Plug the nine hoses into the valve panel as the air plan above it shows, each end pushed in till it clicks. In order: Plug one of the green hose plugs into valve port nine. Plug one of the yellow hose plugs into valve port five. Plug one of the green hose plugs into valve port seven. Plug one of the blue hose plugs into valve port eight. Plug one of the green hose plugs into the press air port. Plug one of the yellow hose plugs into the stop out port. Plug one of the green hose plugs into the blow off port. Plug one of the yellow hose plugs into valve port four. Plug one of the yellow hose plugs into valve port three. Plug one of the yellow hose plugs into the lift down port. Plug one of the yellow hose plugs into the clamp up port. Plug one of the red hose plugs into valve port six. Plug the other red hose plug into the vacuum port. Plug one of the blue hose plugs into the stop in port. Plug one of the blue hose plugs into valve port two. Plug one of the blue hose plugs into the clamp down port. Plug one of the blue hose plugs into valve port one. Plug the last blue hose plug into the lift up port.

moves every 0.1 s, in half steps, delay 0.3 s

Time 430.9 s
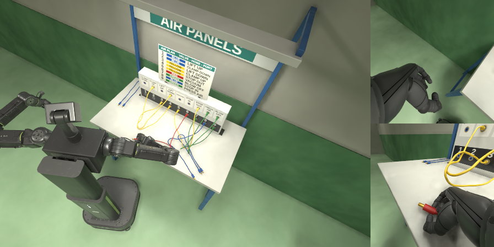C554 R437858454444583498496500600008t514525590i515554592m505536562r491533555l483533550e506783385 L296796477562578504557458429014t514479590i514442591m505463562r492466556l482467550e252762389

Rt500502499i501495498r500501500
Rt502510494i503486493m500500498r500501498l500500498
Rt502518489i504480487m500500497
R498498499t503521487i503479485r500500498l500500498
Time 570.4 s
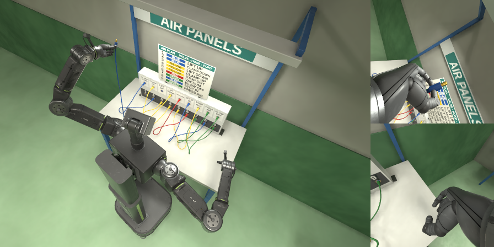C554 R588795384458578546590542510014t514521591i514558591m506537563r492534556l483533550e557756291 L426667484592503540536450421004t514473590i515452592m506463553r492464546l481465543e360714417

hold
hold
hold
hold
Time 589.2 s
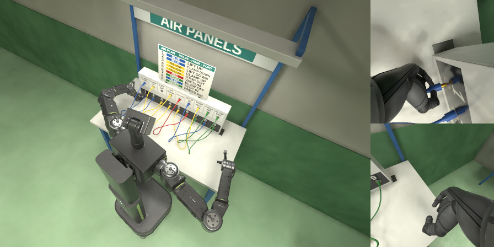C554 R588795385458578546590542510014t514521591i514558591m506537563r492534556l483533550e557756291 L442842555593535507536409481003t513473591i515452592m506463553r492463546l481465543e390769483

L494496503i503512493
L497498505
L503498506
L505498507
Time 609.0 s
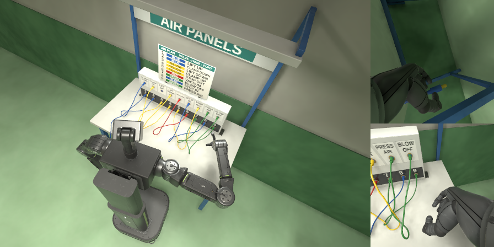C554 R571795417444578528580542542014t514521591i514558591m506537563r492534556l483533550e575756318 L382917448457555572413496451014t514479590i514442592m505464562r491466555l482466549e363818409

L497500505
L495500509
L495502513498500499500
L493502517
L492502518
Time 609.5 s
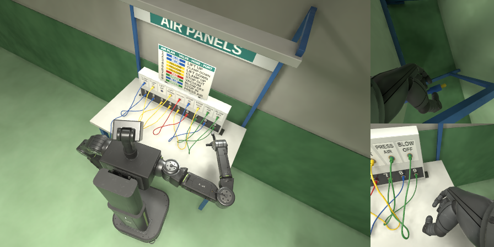C554 R571795416444578528580542542014t514521591i514558591m506537563r492534556l483533550e575756318 L382917448457555572413496451014t514479590i514442592m505464562r491466555l482466549e363817410

L492500514
L495500509
hold
L497500501
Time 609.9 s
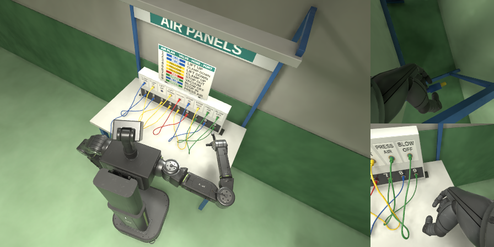C554 R571795417444578528580542542014t514521591i514558591m506537563r492534556l483533550e575756318 L381917451457556571413496451014t514479590i514442592m505464562r491466555l482466549e363817410

hold
Lt501495500i501505500l501501501
hold
Li501505500
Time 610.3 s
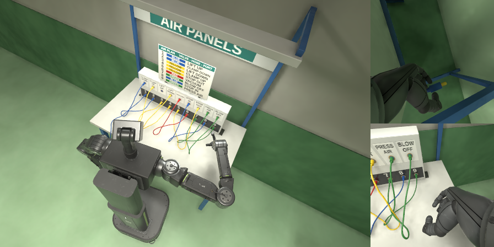C554 R571795417444578528580542542014t514521591i514558591m506537563r492534556l483533550e575756318 L381917452457556571413496451014t514479590i514442592m505464562r491466555l482466549e363817411

Lt500498500i500505500
Li500505500
Lt500499500i501506500
Lt500502500i501501499
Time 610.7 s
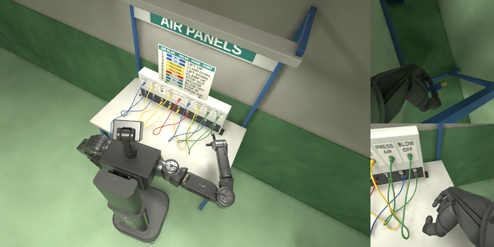C554 R571795417444578528580542542014t514521591i514558591m506537563r492534556l483533550e575756318 L381917452457556571413496451007t515475590i515447592m505464562r491466555l482467550e363817411

Lt500495497i501507496m500500498r500500499l500500499
Lt501488494i502512492m500500497r500500497l500500498
Lt502484491i503514490
Lt501488494i502510493m500500497l501500498
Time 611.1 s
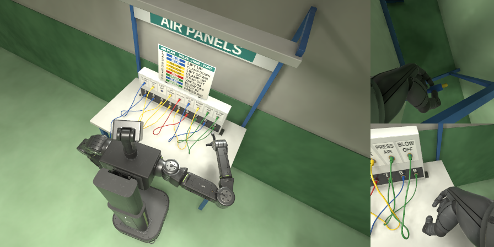C554 R571795417444578528580542542014t514521591i514558591m506537563r492534556l483533550e575756318 L381917452457556571413496451005t515475591i516451593m505463562r491466555l482467550e363817411

Lt501491496i502509495r500500498l501500498
Li502509495m500500497r500500498
Lr500500498l500500498
hold
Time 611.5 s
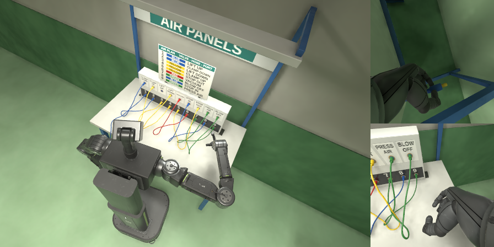C554 R571795417444578528580542542014t514521591i514558591m506537563r492534556l483533550e575756318 L381917452457556571413496451004t515474590i515452591m505463559r492466553l482467548e363817411

Lm500500498r500500498l500500498
L498498499498500499500
L497486496497494498500
L492468493495488497500t501491495m500499498r500499498l500499499
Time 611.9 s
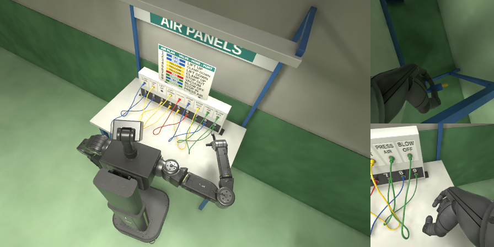C554 R571795417444578528580542542014t514521591i514558591m506537563r492534556l483533550e575756318 L381917452457556571413496451004t515474590i517452592m505463556r492466550l482467546e363817411

L484438488491474492500
L473412483487464490500
L468392480485454485500t501489494i501511493r500499499l500499499
L465380476484450484500t501486493i501513491
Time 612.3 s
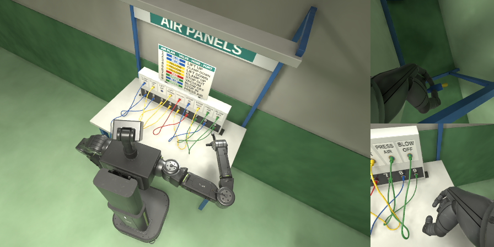C554 R571795417444578528580542542014t514521591i514558591m506537563r492534556l483533550e575756318 L380915451456557569414495449004t515474590i517451592m505463554r492466549l482467544e361815411

L463376477485446482500t502484492i502515490e432394507
L463374479486446481500t502482490i502517488r500499500e441392508
L473376492486446476500t503480488i503518486
L483376506483450472500t503479487i504519485
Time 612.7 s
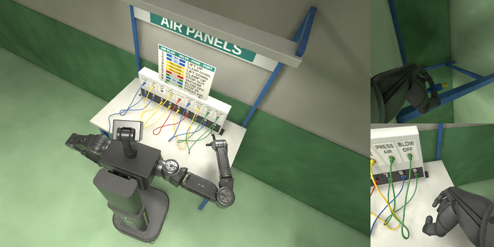C554 R570795417444578528580542542014t514521591i514558591m506537563r492534556l483533550e575756318 L375899448446566552429496430004t515474590i517451592m505462553r492465547l482465543e348801412

L496378528482452467500t504477486i505521484
L509380546481454464500
L518382558483454461500
L522382563485456457500
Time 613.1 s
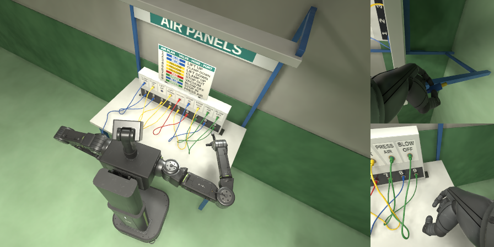C554 R570795417444578528580542542014t514521591i514558591m506537563r492534556l483533550e575756318 L370878445443578527453496412004t515474590i515451592m505462553r492464547l482465543e339782413

L524382564489456455500t502479487i504520486m500500499l500499500
L525382562490456453500t502478486i505520485
L529386558491456454500t502482489i504517488r499499499
L538392556491458454500
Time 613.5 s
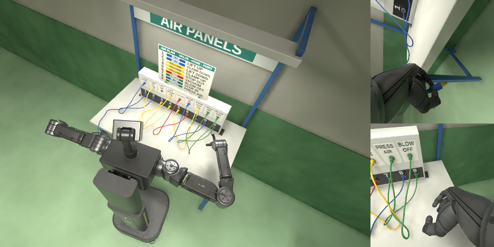C554 R570795417444578528580542542014t514521591i514558591m506537563r492534556l483533550e575756318 L373859453458591505477494403004t515473591i515452592m505462553r492464547l482465543e334764413

L555402549490460453500t501484491i503515490
L571410545489462450500t502482489i504517488
L583418540487464449500t502480487i504519486
L589422538488464447500t503478486i505520484
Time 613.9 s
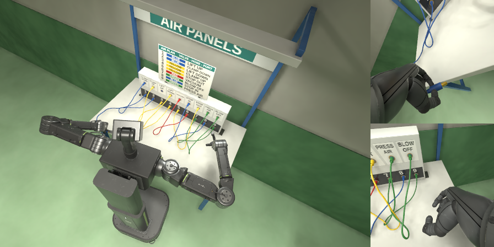C554 R570795417444578528580542542014t514521591i514558591m506537563r492534556l483533550e575756318 L378840463484598492501492400004t515473591i515452592m505462552r491463547l481464543e333752409

L592424536490462448500t503477485i505521483
L593424534493460448500
L592426533494460449500
L592426533497458448500
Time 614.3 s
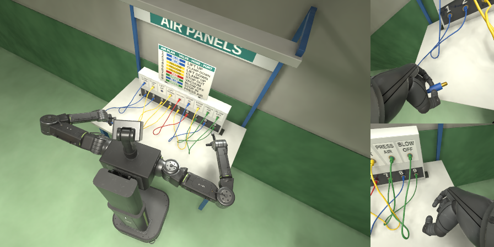C554 R570795417444578528580542542014t514521591i514558591m506537563r492534556l483533550e575756318 L393825471516598485519482404004t515473591i515452592m505462552r491463547l481464543e334753410

L593428534496458450500
L595430535494456453500
L598438541489458459500e551562577
L601446550480460466500e567558593
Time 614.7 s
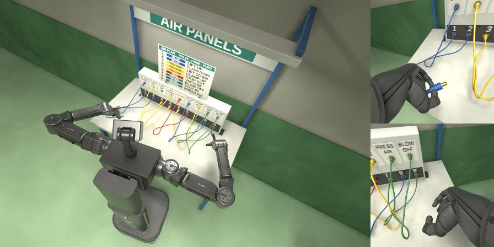C554 R570795417444578528580542542014t514521591i514558591m506537563r492534556l483533550e575756318 L407814476543589488533472410003t515473591i515452592m505462552r491463547l481464543e336759416

L603454558472466473500e585540605
L604460563464470478500e595512608
L603464565462472478500e600490600
L603468565462474478500e598474587
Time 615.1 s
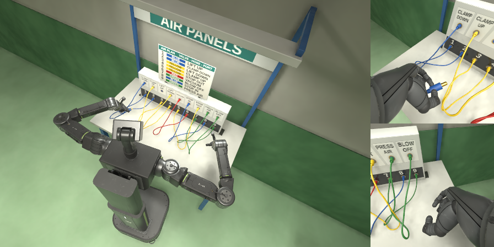C554 R570795417444578528580542542014t514521591i514558591m506537563r492534556l483533550e575756318 L427801485569573499546455424003t515473591i515452592m505462552r491463547l481464543e343769428

L598482566468474480500e594464573
L594500569478472483500e589460562
L588524572487472490500e590456555
Re502506501 L580544575495472497500e593468547
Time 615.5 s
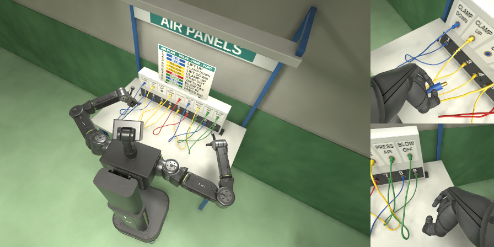C554 R571795417444578528580542542014t514521591i514558591m506537563r492534556l483533550e575756318 L445795496578562496550433445003t515472590i515452593m505462552r491463547l481464543e359769446

L574554576499472502500
L568554575500474504500
L560546573501480503500
L550536567501486503500
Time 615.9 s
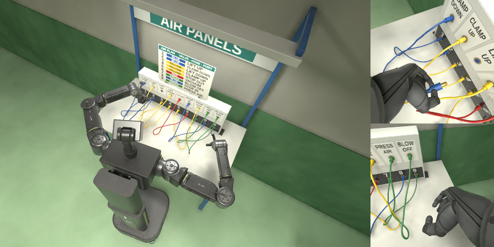C554 R571795416444578528580542542014t514521591i514558591m506537563r492534556l483533550e575757318 L461797509583556502552424461003t515472590i515452593m505462552r491463547l481464543e375762456

L540524564
L532516557
L523510545
L514508533
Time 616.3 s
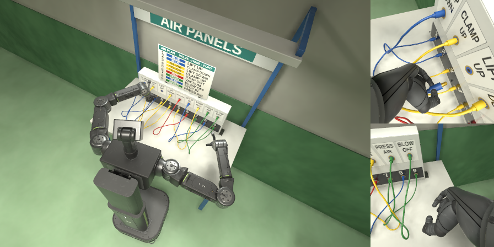C554 R571795417444578528580542542014t514521591i514558591m506537563r492534556l483533550e575756318 L472805522581558511558425468003t515472590i515452593m505462552r491463547l481464543e392764461

Lt502479486i505522482
Lt502481488i505520484
Lt502483490i504519486
Lt501488494i503515490l500500499
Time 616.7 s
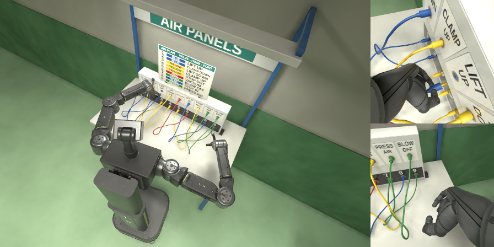C554 R571795417444578528580542542014t514521591i514558591m506537563r492534556l483533550e575756318 L478807530580558512559425469002t515472590i515452593m505462552r491463547l481464543e404765462

Lt501491495i503512492
Li502512492
Ll501500500
hold
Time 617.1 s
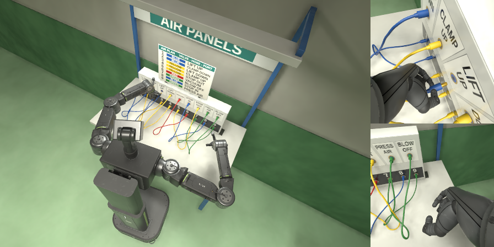C554 R571795416444578528580542542014t514521591i514558591m506537563r492534556l483533550e575756318 L478807531580558513559425469002t515472590i516452593m505462552r491463546l481464543e405765462

hold
hold
L498498499
hold
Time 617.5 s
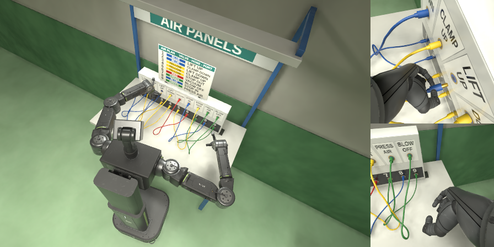C554 R571795417444578528580542542014t514521591i514558591m506537563r492534556l483533550e575756318 L478807532580558513559425469003t514473590i517452592m505462552r491463546l482464542e405765462

hold
hold
L497498498
hold
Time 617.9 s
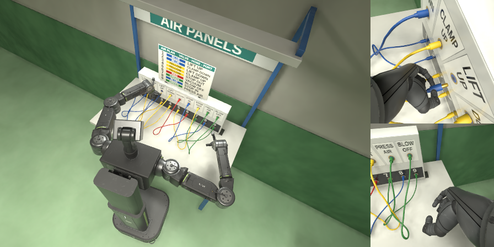C554 R571795417444578528580542542014t514521591i514558591m506537563r492534556l483533550e575756318 L478807532580558513559425469003t514473590i517452593m505462552r491463546l482464542e405765462

hold
hold
hold
hold
hold
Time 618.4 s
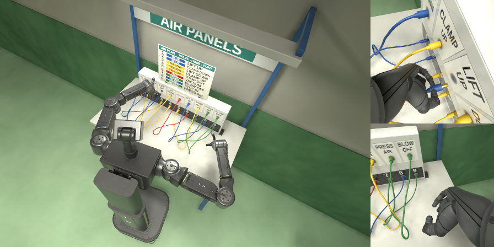C554 R571795417444578528580542542014t514521591i514558591m506537563r492534556l483533550e575756318 L478807532580558513559425469003t514473590i517452593m505462552r491463546l482464542e405765462

hold
Lt502490496
hold
L498498499
L496496503
L496494507
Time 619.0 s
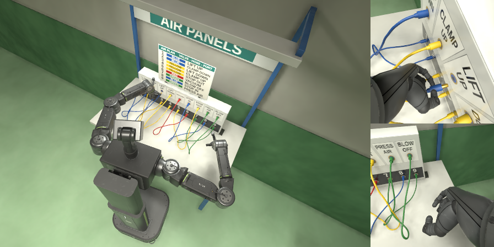C554 R571795417444578528580542542014t514521591i514558591m506537563r492534556l483533550e575756318 L478807532580558513559425469003t514473590i517452593m505462552r491463546l482464542e405765462

L496494511
L498494512
L500494512t503490496
L501496510
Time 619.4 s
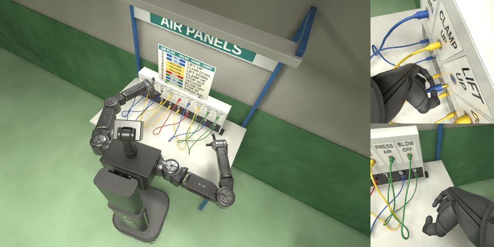C554 R571795417444578528580542542014t514521591i514558591m506537563r492534556l483533550e575756318 L478807532580558513559425469003t514473590i517452593m505462552r491463546l482464542e406765462

L501496510
L503498511
L503498511
hold
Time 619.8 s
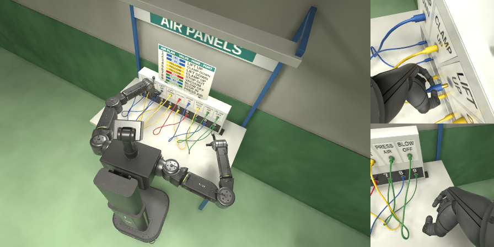C554 R571795417444578528580542542014t514521591i514558591m506537563r492534556l483533550e575756318 L478806535580558513559425469004t514473590i517452593m505462552r491463546l482464542e408764462

L497498496t504488495i501513491
Lt504487495i501514490
hold
Lt503486494i503513491
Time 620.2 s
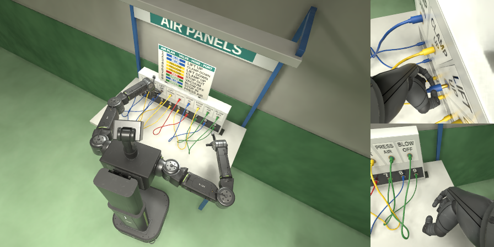C554 R571795416444578528580542542014t514521591i514558591m506537563r492534556l483533550e575756318 L478806536580558513559425469004t514473590i517452593m505462552r491463546l482464542e412764462

hold
hold
Lt501489495i502511493
hold
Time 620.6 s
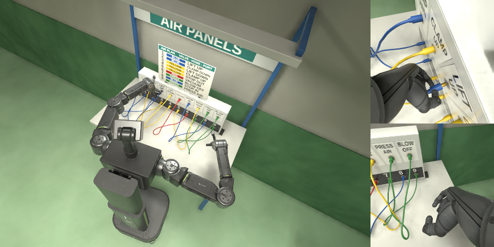C554 R571795417444578528580542542014t514521591i514558591m506537563r492534556l483533550e575756318 L478806536580558513559425469004t516474591i515452592m505462552r491463546l482464542e411764462

L498498503i501512492
L499494506t502488494i499513490
L501492507t503485493i500515489
L499494506t503489495i500512492
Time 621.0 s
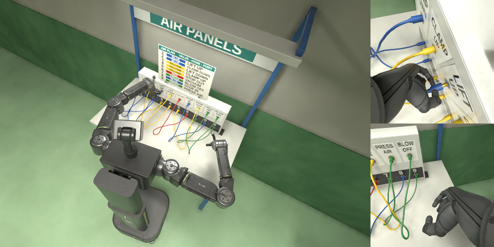C554 R571795417444578528580542542014t514521591i514558591m506537563r492534556l483533550e575756318 L478806536580558513559425469004t516474591i519452593m505462552r491463546l482464542e411764462

L499498506i502511493
L501498507t503485492i502513491
Lt503483491i502515489
Lt504481489i503517487
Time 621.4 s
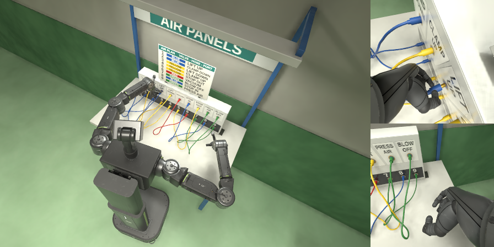C554 R571795416444578528580542542014t514521591i514558591m506537563r492534556l483533550e575756318 L479805537580558513559425469004t515474591i516452592m505462552r491463546l482464542e413764462

Lt504479488i503519485
Lt505477486i504520484
Lt505476484i505521483
L497500501
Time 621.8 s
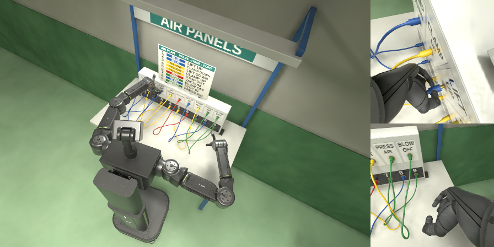C554 R570795416444578528580542542014t514521591i514558591m506537563r492534556l483533550e575756318 L479805538580558513559425469005t514474591i516452592m505462552r491463546l482464542e415764462

Lt505478486i505519485
L496500500t505480488i504517487
L495500502t505481489i504516488
L496500503t504482489i503515489
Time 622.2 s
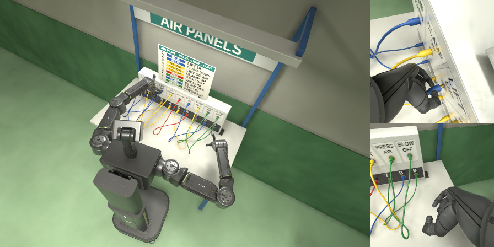C554 R571795416444578528580542542014t514521591i514558591m506537563r492534556l483533550e575756318 L479805538580558513559425469005t515474592i516452592m505462552r491463546l482464542e415764462

L499500506t504483490i503515490
L501500507i503514490
L502500508t504484491
hold
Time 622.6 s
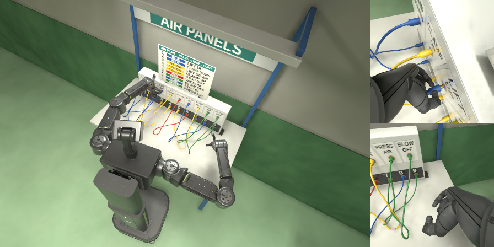C554 R571795416444578528580542542014t514521591i514558591m506537563r492534556l483533550e575756318 L479805538580558513559425469005t515474592i516452592m505462552r491463546l482464542e414764462

hold
Li503513491
hold
hold
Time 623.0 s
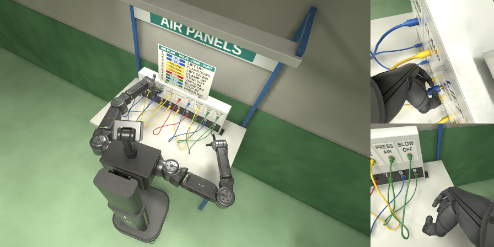C554 R571795416444578528580542542014t514521591i514558591m506537563r492534556l483533550e575756318 L479805539580558513559425469005t515475591i516452592m505462552r491463546l482464542e417763462

L503500495t502489495i502510495
L508502491t501497499i501503499
L504502484t500501500i500499500
L497502480t500502500
L494502474t499503500i499498500
L488502473t499503500i499497500
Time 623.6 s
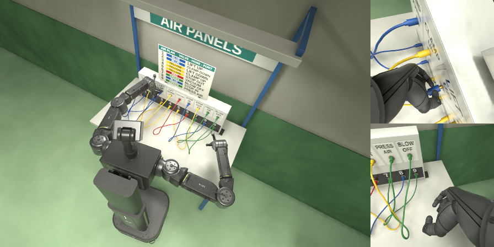C554 R571795417444578528580542542014t514521591i514558591m506537563r492534556l483533550e575756318 L479805539580558513559425469005t516475591i515452592m505462552r491463546l482464542e417763462

L489500478t499503500i499496500
Lt500501500i500497499
Li500498499m500500501r500501501l500500501
Lt500496499i501504499m500501510r501503509l501503508
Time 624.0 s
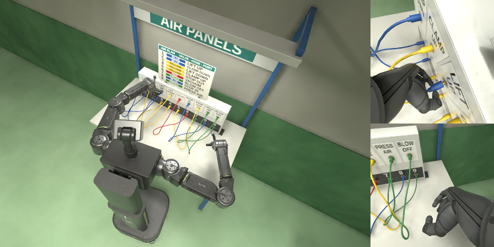C554 R571795417444578528580542542014t514521591i514558591m506537563r492534556l483533550e575756318 L479806536580558513559426469009t515477591i515449593m505462552r491463546l482464542e411764462

Lt499494499
Li500505500
Li500505500l500500502
Lt500498500i500499500
